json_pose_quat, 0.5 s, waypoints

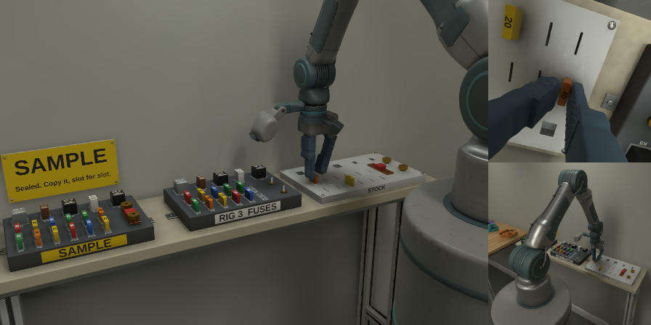R 561 -106 27, 0 0 -100, 19 98 0, 13. Base. Camera -322 745 489, 76 -56 -34, -59 -80 -2
{"arm": {"position": [0.561, -0.106, 0.027], "rotation": [0.001, -0.093, -0.996, 0.001], "gripper": 0.013}, "base": [0.000, 0.000, 0.000]}

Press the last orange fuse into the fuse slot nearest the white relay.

{"arm": {"position": [0.561, -0.109, 0.013], "rotation": [0.002, -0.093, -0.996, 0.001]}}
